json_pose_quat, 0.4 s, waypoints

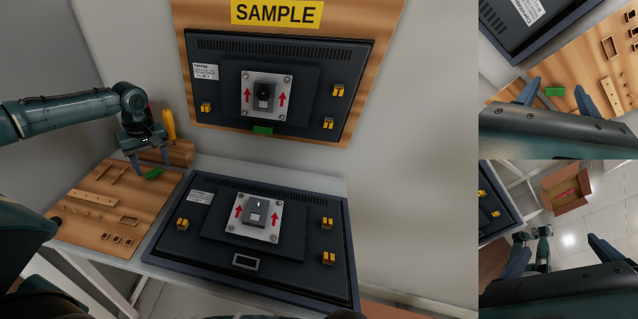R 305 -325 317, 0 0 -100, 0 -100 0, 110. L 438 452 90, -1 -1 -100, -80 60 0, 66. Base. Head 24 41. Camera 106 34 531, 69 31 -66, 41 -91 0
{"right": {"position": [0.305, -0.325, 0.317], "rotation": [0.002, 1.000, 0.000, -0.001], "gripper": 0.110}, "left": {"position": [0.438, 0.452, 0.090], "rotation": [0.007, 0.450, -0.893, 0.004], "gripper": 0.066}, "base": [0.000, 0.000, 0.000], "head": [0.419, 0.720]}

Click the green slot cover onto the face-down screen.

{"left": {"position": [0.465, 0.495, 0.063], "rotation": [0.002, 0.537, -0.843, 0.004]}}
